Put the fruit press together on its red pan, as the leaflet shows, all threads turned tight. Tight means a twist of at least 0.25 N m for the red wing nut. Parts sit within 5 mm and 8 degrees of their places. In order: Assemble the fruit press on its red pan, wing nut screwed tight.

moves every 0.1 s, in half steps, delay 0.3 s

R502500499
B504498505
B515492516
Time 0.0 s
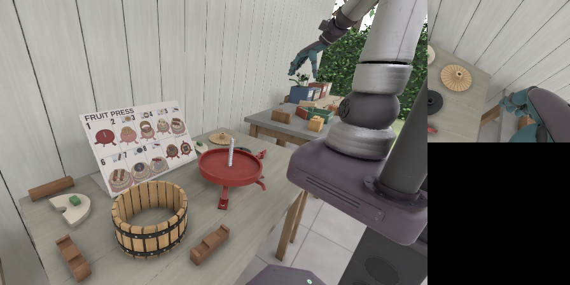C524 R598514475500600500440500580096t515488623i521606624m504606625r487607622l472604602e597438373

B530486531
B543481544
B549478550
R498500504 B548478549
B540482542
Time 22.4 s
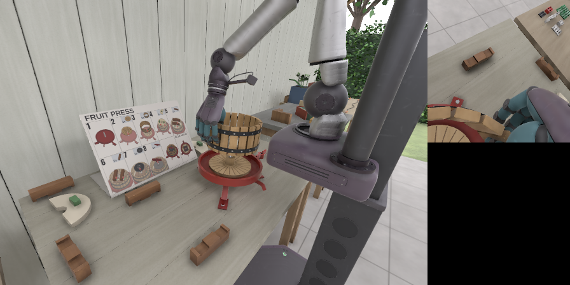C524 R507568400514595527460530413005t519538624i523560625m503555620r487568622l472569610e563442407

hold
hold
hold
R503498501504500498500
hold
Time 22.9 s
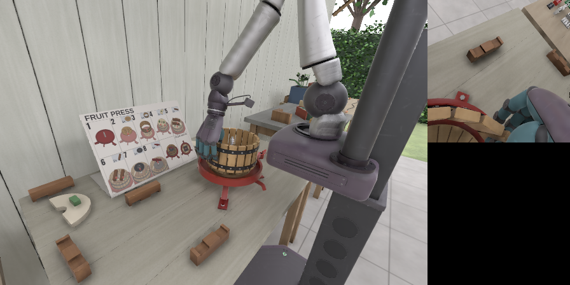C524 R507579400513595527460530414005t519538624i523560625m503555620r487568622l472569610e554446412

hold
R503496501503500496500
hold
hold
R504496498
hold
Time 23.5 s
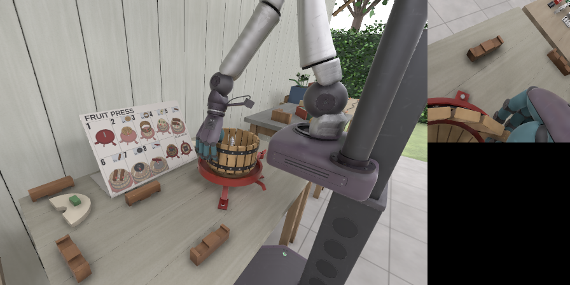C524 R507579400514595528460531414005t519538624i523560625m503555620r487568622l472569610e553446411

R504502500504500498500
R503512501504498498500
R503522501505498497500
R503528501
R503528501
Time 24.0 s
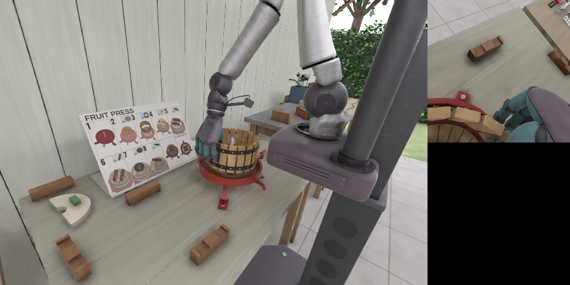C524 R507579400514595528460531414004t519538624i523560625m503555620r487568622l472569610e552446411

R504526503
R504520503
hold
hold
hold
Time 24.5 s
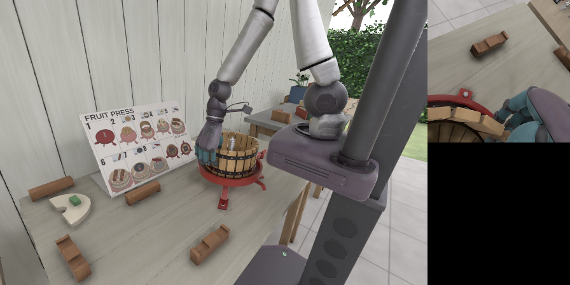C524 R507585400515595529461533414005t519538624i523560625m503555620r487568622l472569610e547449414

hold
R503500501500500500500t500515494i499492497m501494497
R503498501t500501500i500500501m500500501
R503484501t500498500i500502500m500502500r500502500l500502500
R503464501t500496500i500504500m499505500r500505500l500505500
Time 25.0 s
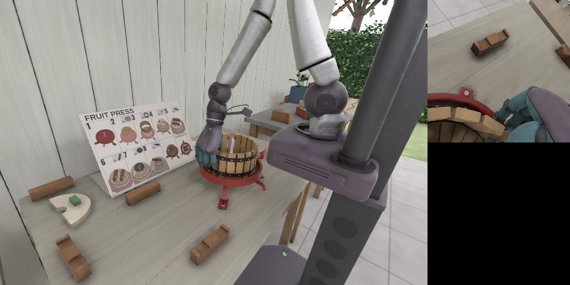C524 R507586400514595529461532414005t519538624i523560625m503555620r487568622l472569610e546449415

R502434499t499491499i500506499m499509501r500505500l500505500
R503408501t497490500i499506500m500508503r500501500l500501500
R503386505t497493500i499502500m500505503r500495500l500497500
R501376515m501503503
R494384544498496501500m502502502
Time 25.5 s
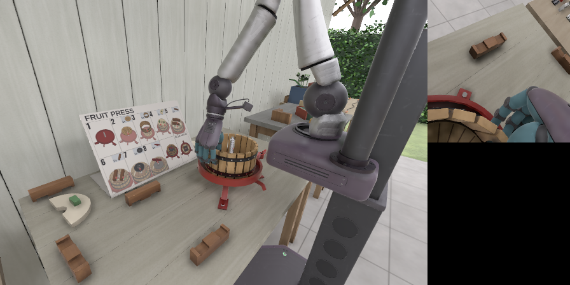C524 R507578400514595529461532414021t518529624i522567625m502563622r487573622l472574610e554445411

R488404575498490501500t499500500
R484442604495478503500m501501501
R481478624491466505500
R480512631489458506500e442524561
R480532634488454507500
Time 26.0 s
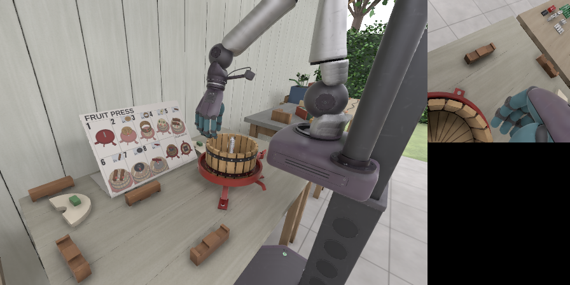C524 R505557410512595529465531412026t515526624i522567625m504567625r487568622l472571610e569440405

R480544631488454507500
R480548631488454507500
R480548631488454507500
R480548631487452505500
R480548631486452503500
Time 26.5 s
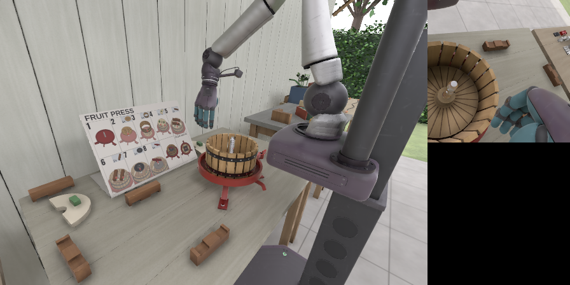C524 R500562436500598522492522403026t515526624i522567625m504567626r487568622l472571610e556447421

R480550631486452503500
R480550631486452503500
R480550630487454500500
R479554628487454500500e445622583
R479560625487454498500
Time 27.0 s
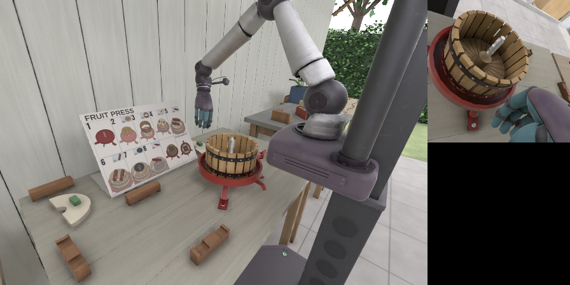C524 R495572462492599510525512404026t515526624i522567625m504567626r487568622l472571610e545463442

R478570619487452498500
R479582607487454498500e458672569
R484594588492468498500e474672564
R490600569e489660551
R496590543500494500500e494626535
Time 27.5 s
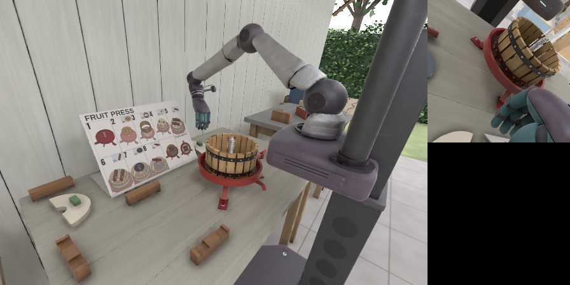C524 R490585487492600497555502416026t515526624i522567625m504567626r487568622l472571610e534491458

R499572523e499588519
R500542509
hold
R501506502
hold
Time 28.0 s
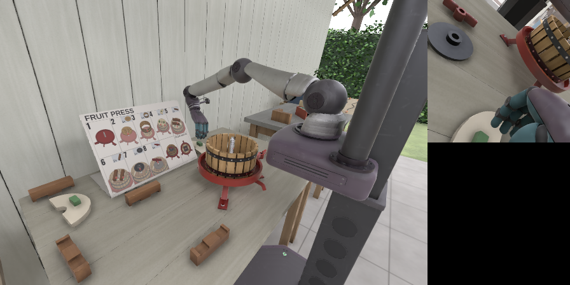C524 R489601496493600494561500421026t515526624i522567625m504567626r487568622l472571610e533513465

hold
hold
R501512497t500489501i499511501m500511500r500511500l500510499
R501526497
R501538497t500491500
R502538499l500503500e500542504
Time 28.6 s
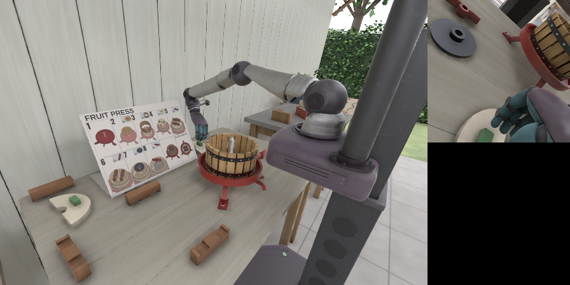C524 R489603496492600495561500421027t515526624i522567625m504568626r487568622l472571610e533516465

R502528499
R504514498498500501500
hold
R504500498
hold
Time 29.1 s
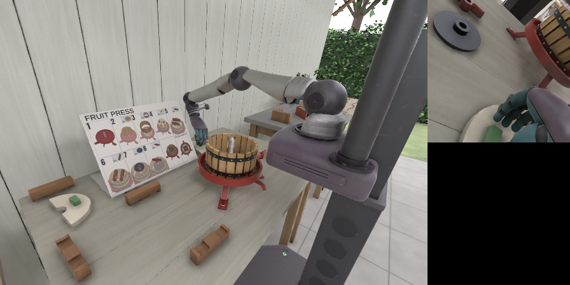C524 R488609496492600495561500421048t515515624i521578626m504578626r487579622l472581609e532522466

hold
Rt500513500i500487500m500488500r501487500l500487500
hold
Rt500512500i500492500m500488500r500488499l500488500
Rt500506499i500494499m500498499r500494499l501494500
Rt502522494i500486496m500495497
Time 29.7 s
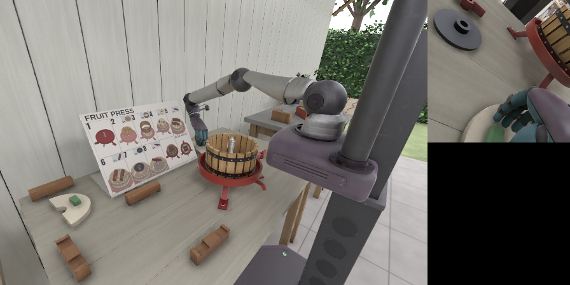C524 R489610496492599494561500421035t515521625i521571626m504572626r488572622l472574609e533523466

Rt504535487i499479493m500491496
R502490499t504538484i499477492m500489496
R502472499t504539483i499474491m501486495r500497500l500497500
R502440499500498500500t504538484
R502406499500496500500t504537485
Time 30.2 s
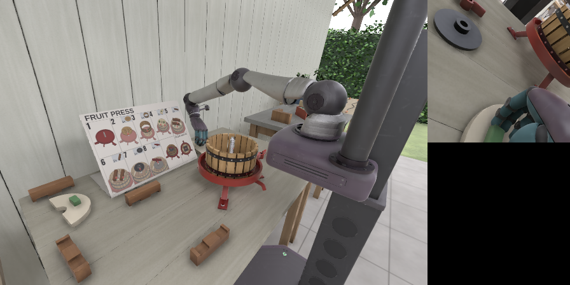C524 R489610496492599494561500421030t515524625i521569626m504570626r488563621l473565609e533522466

R504378498500494500500t503534487i500475492m500487496
R504360495500494500500t503532488i500478493m500488496
R508354486500494500500t502529490i499479494
R516356471500494500500t502527491i498480494m500489496
R530366450500494500500t502526492
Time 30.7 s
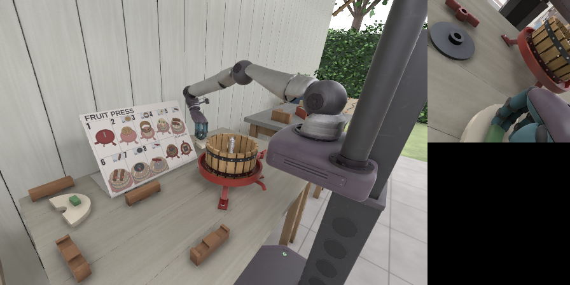C524 R489595496492600494563500422030t515525624i522569626m504570626r488560621l473562609e535509466

R543378429500494500500t502525493i499481495m500490497
R556398410500492500500t502524493
R565416394500492500500i500482495m501491497
R571434384499492498500i500483495
R574448377499494498500
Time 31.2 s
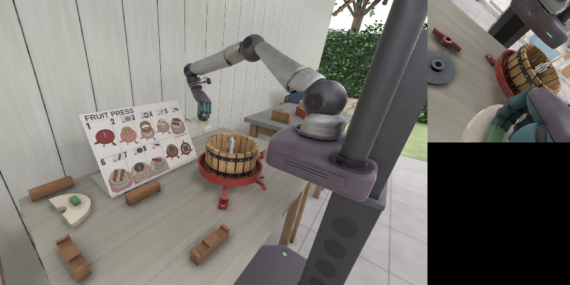C524 R493568488492600494566500425030t515524625i520569626m503569626r488560621l473562609e544483460

R575456375499494498500t502526492i499482495
R574460373498494501500
R576460372498494501500t502527491
R576462372498492501500
R577470374499492498500
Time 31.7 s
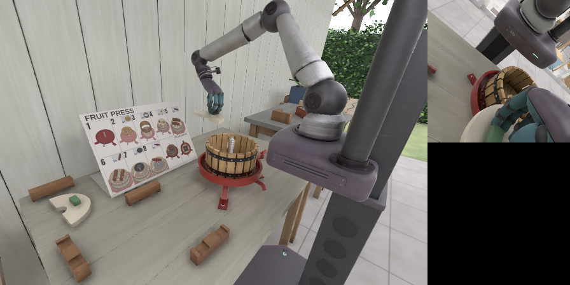C524 R507556465493600494570501429030t515524625i521569626m504569626r488560621l473562609e558461447

R577482374499492498500
R572506381
R563538395498494501500
R548560421t502527491i500481494
R531564453497496499500m500490497
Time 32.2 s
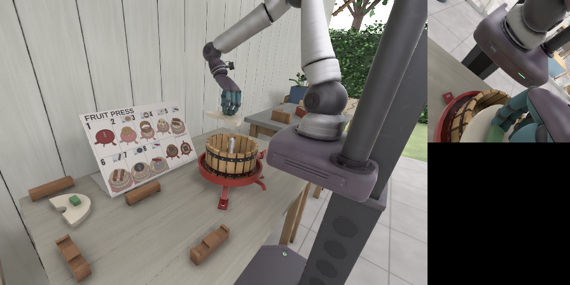C524 R522550439493600494574501432030t515524624i521569626m504569626r488560621l473562609e570447430

R515550478
R507530492500498500500t502528491
Rt503530490i499480494
Rt503531490
Rt503530490
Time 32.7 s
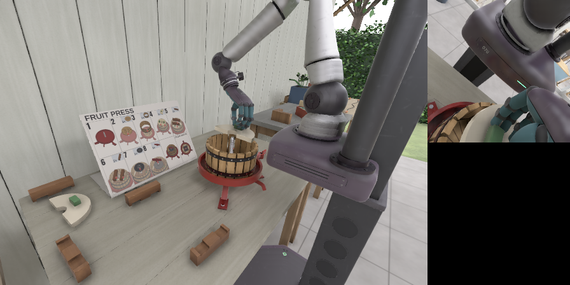C524 R529559427494600493575500434030t515524624i522568626m504569626r488560621l473562609e569447429

Ri498481494
R502500499t503528491
R504512500500502500500i499482494
R504528500500504500500t503527492
R504548500
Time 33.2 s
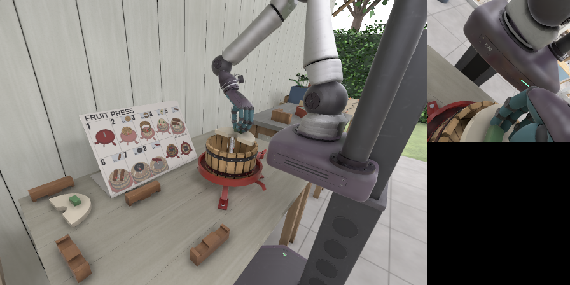C524 R530561426494600493576500435030t515524624i522568626m504569626r488560621l473562609e569447430

R504562500t503528491
R506576503e459532550
R510584506e461542562
R510584506t503529490i499481494e468550570
R506580503
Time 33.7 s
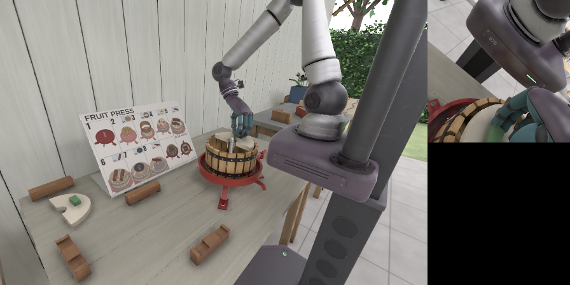C524 R530569427494600493575500433030t515524624i521568626m504569626r488560621l473562609e564451436

R503566501
R502552499
R502532499
hold
hold
